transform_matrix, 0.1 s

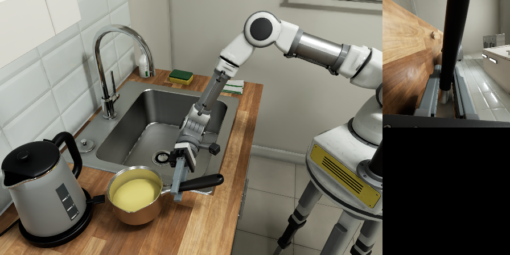R 144 552 96, -79 61 -5, 12 24 96, 19. Camera -277 742 682, 68 -37 -63, -48 -88 0
matrix: -0.602 0.123 -0.789 0.144 -0.754 0.239 0.612 0.552 0.264 0.963 -0.051 0.096; gripper: 0.019

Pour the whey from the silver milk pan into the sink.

matrix: -0.599 0.115 -0.793 0.144 -0.763 0.221 0.608 0.552 0.245 0.969 -0.045 0.108; gripper: 0.000
